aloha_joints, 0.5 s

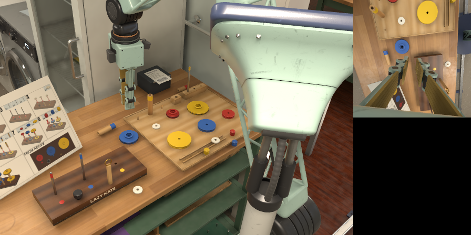R joints -1 21 108 1 52 105, 697 18 227, -1 2 -100, -97 25 1, 22. Torso joints 22. Base. Camera -236 603 1012, 59 -52 -62, -64 -77 4
[-0.020, 0.362, 1.879, 0.020, 0.906, 1.829, 0.13, 0.022, 0.000, 0.000, 0.000]

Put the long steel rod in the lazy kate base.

[0.150, 0.418, 1.774, -0.007, 0.949, 1.676, 0.13, 0.022, 0.000, 0.000, 0.000]
